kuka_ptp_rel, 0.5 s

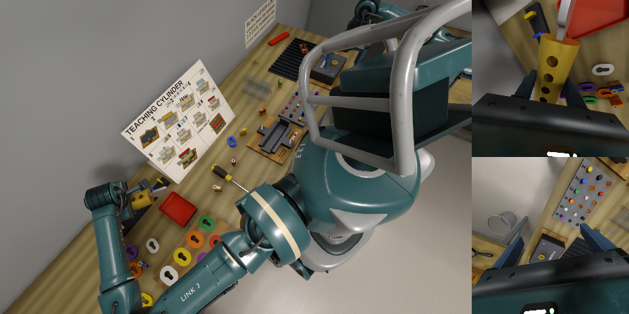R joints 129 87 -113 112 -82 103 -125, 356 -430 225, 1 0 -100, 50 86 1, 110. L joints 107 97 -105 109 -99 77 87, 391 509 146, 29 7 -96, -92 28 -26, 52. Torso joints 387. Base. Camera -1 299 823, 41 -23 -88, -59 -81 -7

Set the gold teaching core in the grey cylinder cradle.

R: PTP_REL {A1 -0.09, A2 -0.03, A3 0.09, A4 0.01, A5 0.01, A6 0.00, A7 0.04}
L: PTP_REL {A1 -3.40, A2 -1.97, A3 2.75, A4 16.55, A5 3.84, A6 -1.65, A7 -8.59}
L: GRIP(42.0)
